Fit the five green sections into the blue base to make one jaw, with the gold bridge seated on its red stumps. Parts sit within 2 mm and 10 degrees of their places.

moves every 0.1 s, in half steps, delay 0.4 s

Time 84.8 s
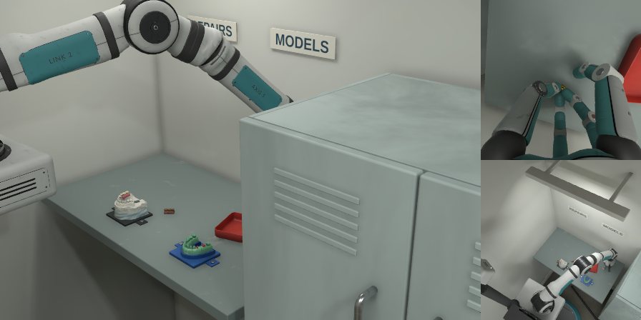C522 R529671567500600500473500596003t500488648i543486646m506505646r494505646l457486647e457544532

Rt500495499m501504500r499504500
Rt500493501m502504500r499504500l499500500
Rr498504500
Rt500497502m502503500r498503500
Rm502504500r498503500
Rm503504501r497503500
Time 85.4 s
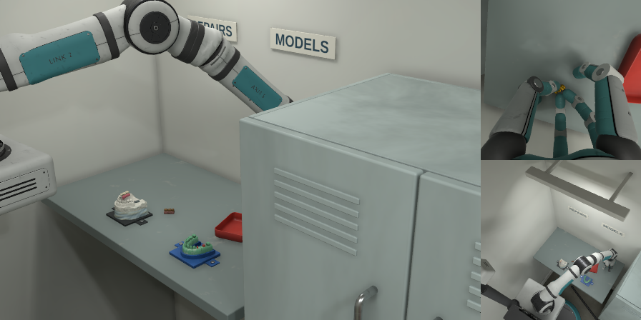C522 R529671567500600500473500596011t500483646i543486646m507509646r492510647l458486647e457545532

Rt500499501r498503500
hold
Rt500498501
hold
Rt500495501
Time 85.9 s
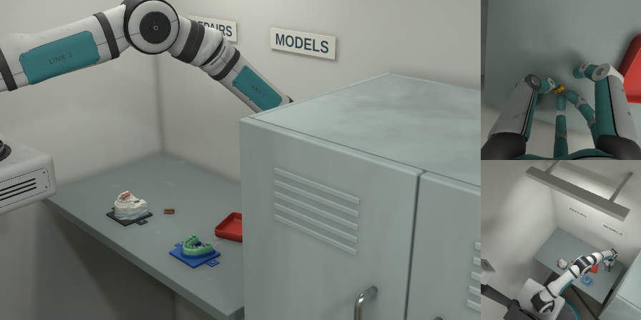C522 R529671567500600500473500596022t500479647i543486646m511515646r489515646l457486647e457545532

Rt500494501
Rt500492500
Rt500493501
hold
Rt500499501
Rt500502501
Rt500505501
Rt500505501
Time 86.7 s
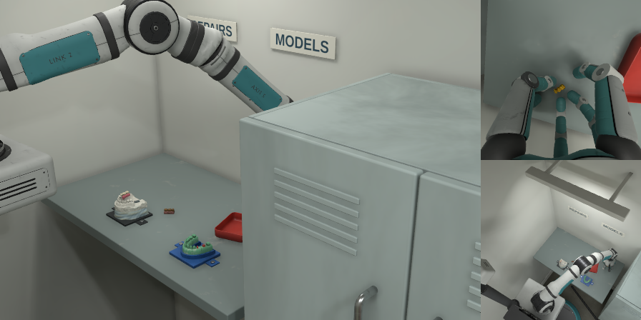C522 R529671567500600500473500596028t500473647i543486646m512516647r488516646l457486647e457545532

Rt500506500
Rt500506499
Rt500504498
Rt500500498
Rt500495498
R498490499t500491499
R498480499t500495501m500501500l501500500
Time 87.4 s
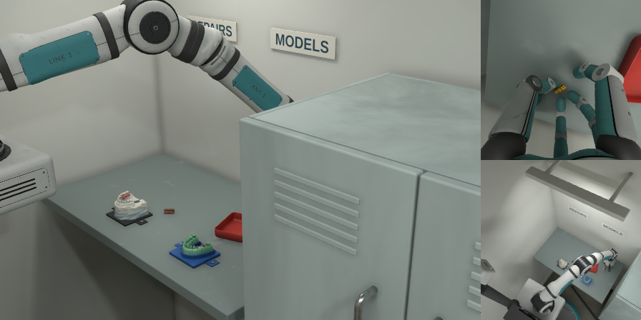C522 R529670567500600499473501596023t500481648i543486646m512516647r488516646l457486647e457545532

R504472500t500500501
R510470504501500498500t500504501
R510478504t500504500
Rt500503500
hold
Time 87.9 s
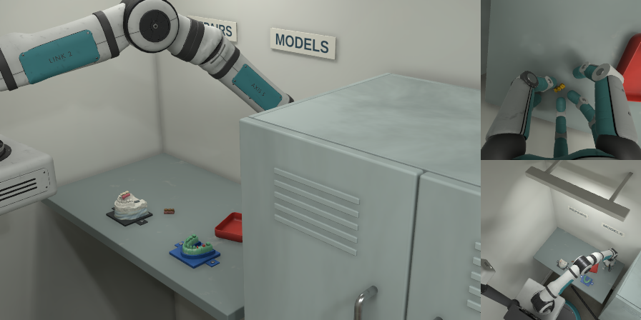C522 R529669567500600500473500596027t500474646i543486646m512516647r488516646l457486647e456543532

hold
hold
R493502493
R487508490
R491518492
R496524495
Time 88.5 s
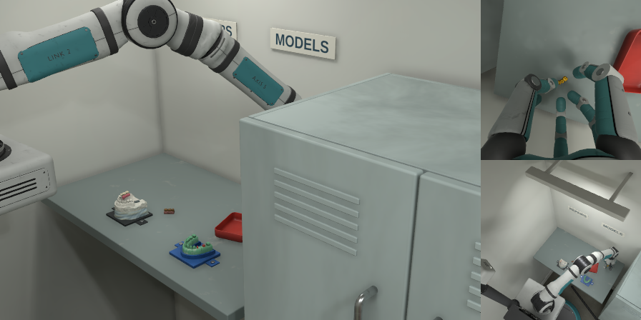C522 R531665568500600500473500596024t500479647i543486646m512517647r488516646l458486647e456542532

R498522499499500502500
R498512499
R498504499
hold
Rl499500500
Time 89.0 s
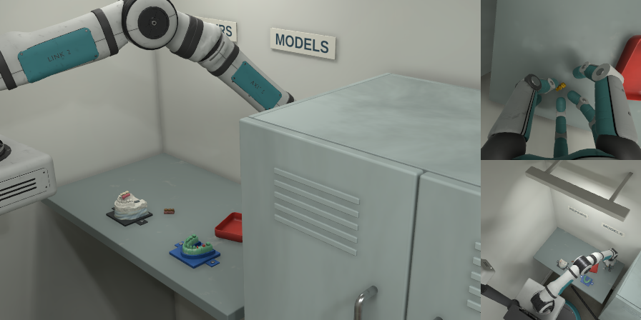C522 R529669566500600500473500596024t500479647i543486646m512517647r488516646l458486647e457543532

hold
Rt500501499
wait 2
Rt500506500m498497500r502497500
hold
Rt500506500m498497500r502497500l500501501
Rt500504500m498497500r502497500
Rm498497500r502497500
Rm498497500r502497500l500500499
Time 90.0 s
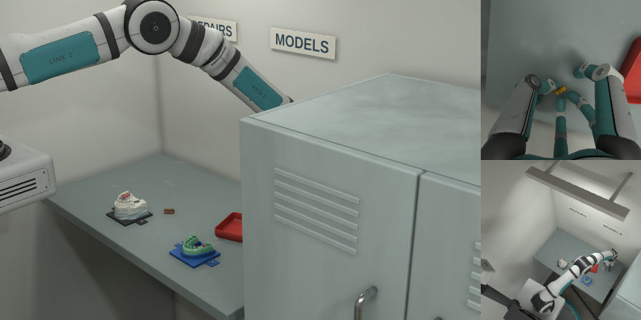C522 R529671566500600500473500596021t500483646i543486646m511516647r489515646l457486646e457545532

Rm498497500r502497500
Rm498497500r502497500
Rm498497499r502497499
Rm498497500r503496499
Rm497497499r504496498l500500501
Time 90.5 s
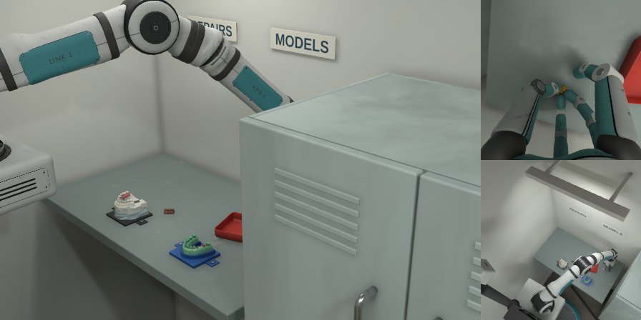C522 R529671566500600500473500596010t500488646i543486646m508512647r492511647l458486647e457545532

Rm497496499r504496498
R499500497m495495497r504496497
R505500492m495495497
R512500484t500500501m496497497r504497498
R514500481l499498500
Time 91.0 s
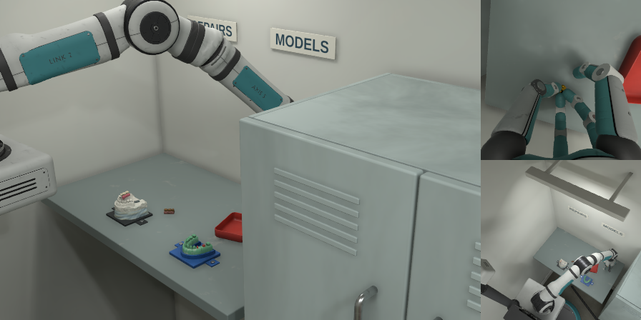C522 R529671567500600500473500596005t500488646i543486646m507508647r494507646l457486647e457545532

R513500482l498498499
R506500490t500501500l499499500
R500500496t500501499
hold
R498500499t500500498l501501500
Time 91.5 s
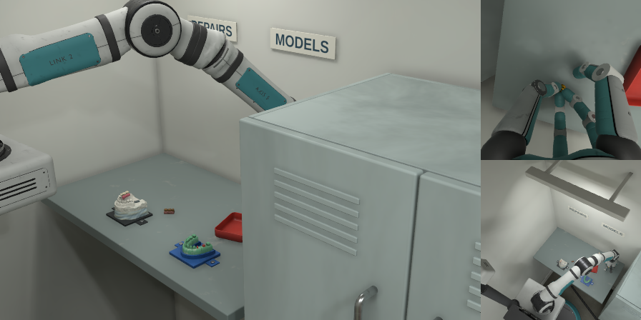C522 R532671564500600500473500596003t500488647i543486646m506506646r494505646l458486647e458546531

Rt500497498m498501499r501502500
Rt500496499m501504501r499504501
Rt500496499l501502500
Rt500493501m501504500r499504500
Rt500495501m501504500r499504500l501502500
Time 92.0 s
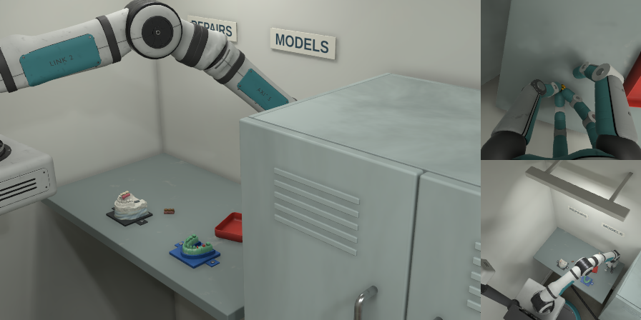C522 R533671563500600500473500596004t500487646i543486646m507506646r494505646l457486647e458546530

Rm501504500
Rm502504500r498504500
Rt500500501m502503500r498503500l501500500
Rm503503500r498503500l500500501
Rm503503500r497503500l500499500
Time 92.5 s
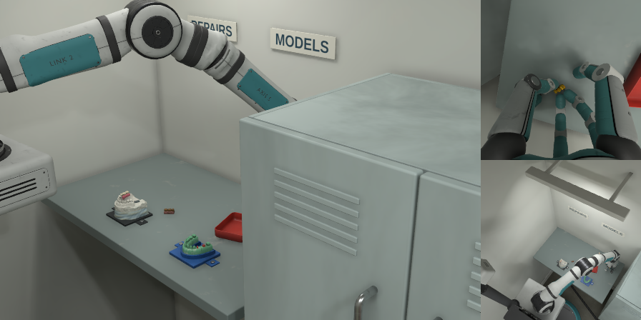C522 R533671563500600500473500596016t500479646i543486646m508511646r492511646l458487647e458546530

Rt500501500r498503500
Rl499498500
Rl499499500
Rt500501499l499500500
Rt500500499
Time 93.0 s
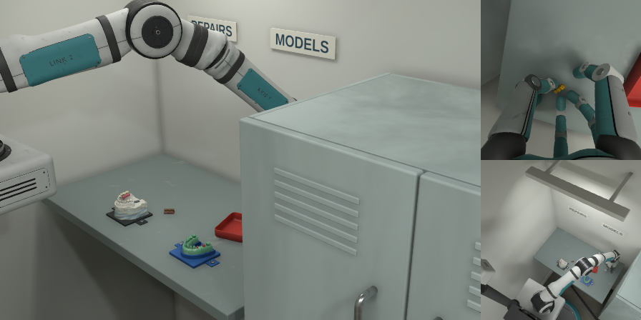C522 R533671563500600500473500596022t500479647i543486646m511515646r489514646l458486647e458546530

Rl499501500
Rt500499500l499502500
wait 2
Rl499501501
hold
Rl499500501
Rl499499501
hold
Rl499498500
hold
Rl498498499
R498492499l498498499
R498480499
R504472500l501500500
R511470502l501501501
R511476502
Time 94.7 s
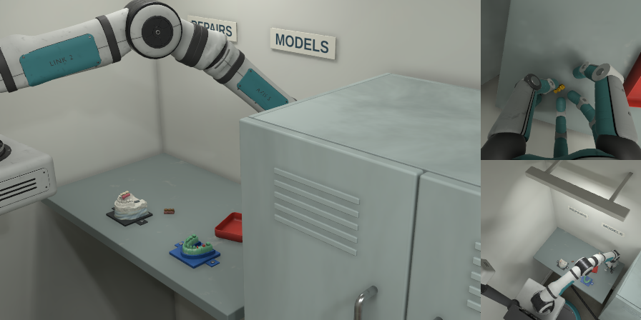C522 R533671563500600500473500596024t500480646i543486646m512516646r489516646l457486647e458546530

R504488500
R501496498501500498500l501501500
hold
hold
hold
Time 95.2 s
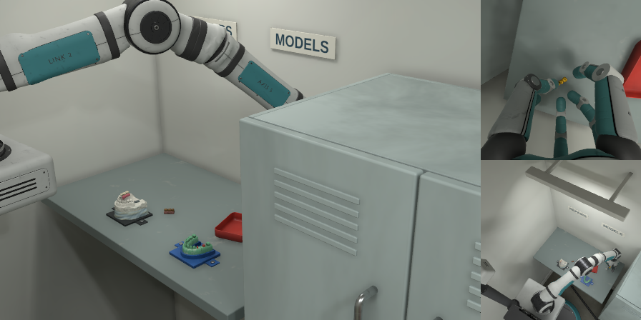C522 R535665563500600500473500596024t500480646i543486646m512516646r489516646l457485647e458544530

R492502495
R486508489
R487518490
R495526497
R498524499499500502500
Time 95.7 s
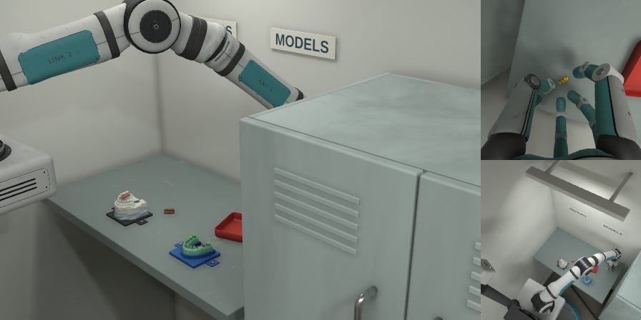C522 R535665563500600500473500596024t500480646i543486646m512516646r489516646l457486647e458544529

R498512499
R498502499
hold
hold
hold
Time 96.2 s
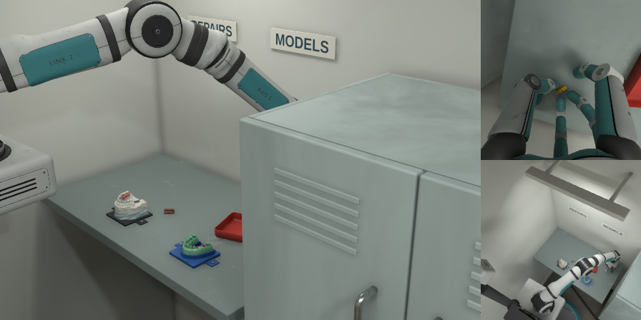C522 R533671562500600500473500596024t500480646i543486646m512516646r489516646l457486647e459546529

hold
Rt500506500m497497500r502497500
hold
Rr502497500l500500499
Rt500504500m498497500r502497500
Rm498497500r502497500
Rm498497500r502497500l500500501
Rm498497500r502497500l500500501
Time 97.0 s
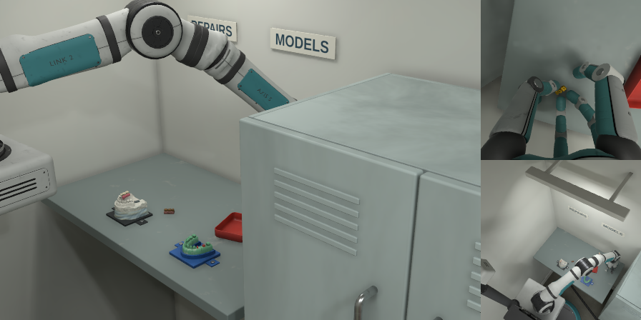C522 R533671562500600500473500596016t500485646i543486646m510514646r490514646l457486647e459546530

Rm498497500r502497500
Rm498497499r502497499
Rm497496498r503496498
Rm496496498r504496498
Rm496496498r504496498l499500500
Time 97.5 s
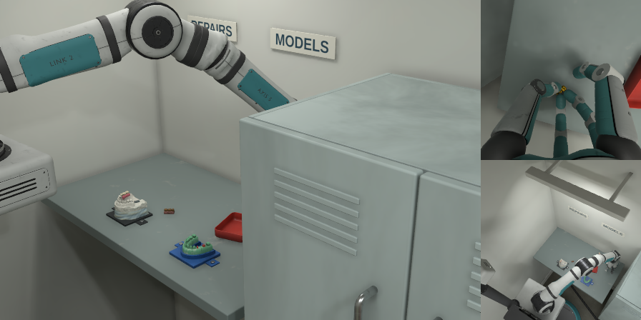C522 R533671562500600500473500596009t500488646i543486646m507510647r493510647l457486647e459546530

Rm496496498r504496498
R496500502
R490500508t500501500
R485500512501500498500t500502500
R482500514t500503500
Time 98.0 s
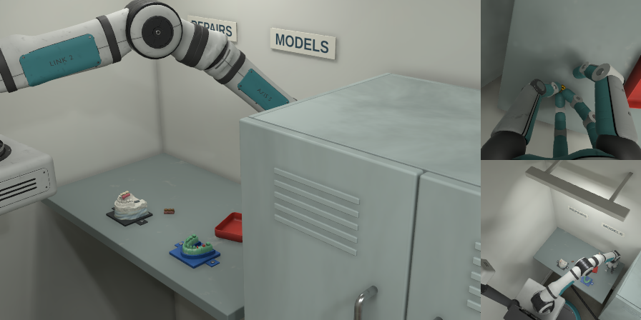C522 R533671562500600500473500596004t500487647i543486646m506506646r494506646l457486647e459546530

R483500515t500504499
Rl501500500
hold
R498500499t500502498
Rt500501498
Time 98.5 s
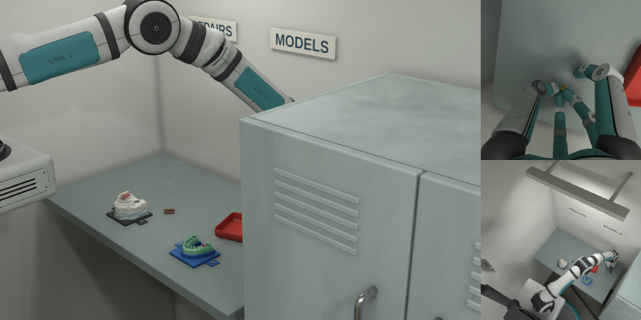C522 R530671564501600500473500596003t500488647i543486646m506505646r494505646l457486647e458545531

Rt500496499m501504500r499504500
Rt500496499
Rt500496499m501504500r499504500
Rt500495499m501504500r499504500
Rt500493501i501500501m501504500r499504500
Rm502504500r498504500l499500500
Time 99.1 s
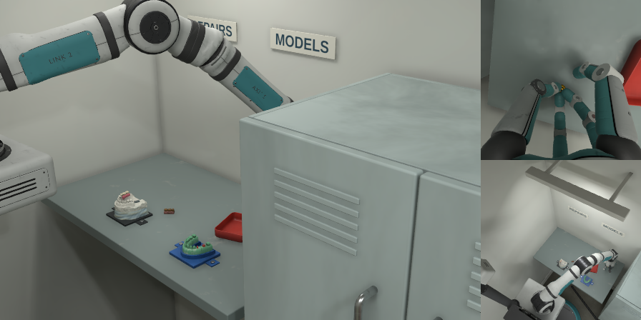C522 R530671565500600500473500596004t500487646i543486646m507506646r493506646l457486647e457544532

Rt500497502
Rm503504501r497504501
Rm503504501r497504501l501500500
Ri502500500
hold
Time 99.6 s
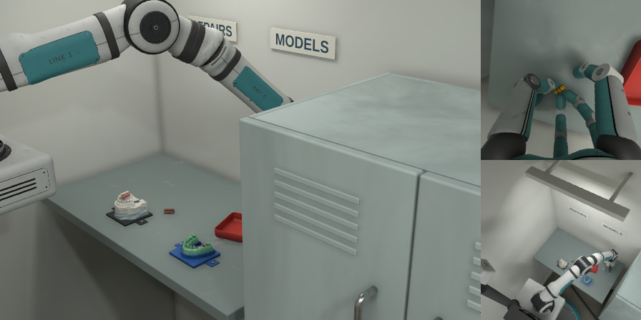C522 R530671565500600500473500596017t500479646i543486647m508512646r492512646l457486647e457544532

Rt500501499
hold
R498496499i500499499
R498486499l499500500
R498468499t500499501i499500500
R498466499t500500501
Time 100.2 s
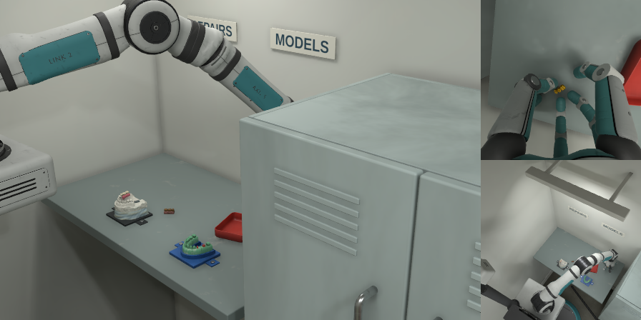C522 R530671565500600500473500596025t500479647i543486647m512516647r488516647l458486647e457544531

hold
Rt500501500
hold
R498494499
R498486499
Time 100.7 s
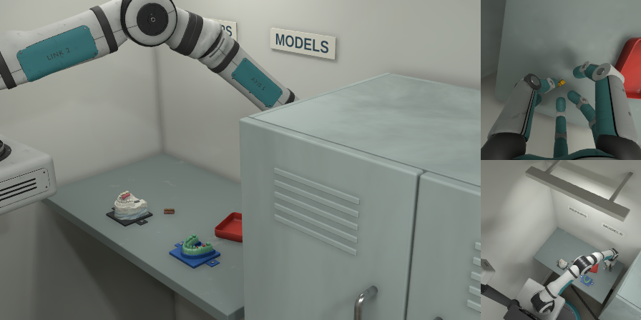C522 R530666565501600500473500596025t500479647i543486646m512516647r488516647l457486647e456540531

R498476499
R498462499
R500458500
R498470499
R498484499
